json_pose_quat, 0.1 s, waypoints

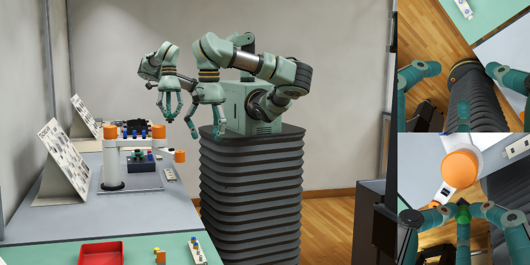R 388 51 294, 5 16 -99, -94 -32 -10, 16, tips 0 -16 146, 14 8 146, -14 8 146. L 418 520 298, 0 0 -100, 96 -27 0, 62, tips 0 38 146, 34 -19 147, -34 -19 147. Base. Camera 874 1616 522, -36 -92 -18, -93 36 -1
{"right": {"position": [0.388, 0.051, 0.294], "rotation": [0.082, -0.811, 0.579, 0.027], "gripper": 0.016, "thumb": [0.000, -0.016, 0.146], "index": [0.014, 0.008, 0.146], "middle": [-0.014, 0.008, 0.146]}, "left": {"position": [0.418, 0.520, 0.298], "rotation": [0.001, 0.797, 0.604, 0.001], "gripper": 0.062, "thumb": [0.000, 0.038, 0.146], "index": [0.034, -0.019, 0.147], "middle": [-0.034, -0.019, 0.147]}, "base": [0.000, 0.000, 0.000]}

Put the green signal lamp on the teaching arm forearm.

{"right": {"position": [0.406, 0.119, 0.228], "rotation": [0.110, -0.835, 0.539, 0.027], "gripper": 0.002, "thumb": [0.000, -0.007, 0.142], "index": [0.004, 0.001, 0.141], "middle": [-0.004, 0.002, 0.141]}, "left": {"position": [0.419, 0.520, 0.298], "rotation": [-0.001, 0.799, 0.601, 0.000], "gripper": 0.061, "index": [0.035, -0.019, 0.146]}, "base": [0.000, 0.000, -0.001]}
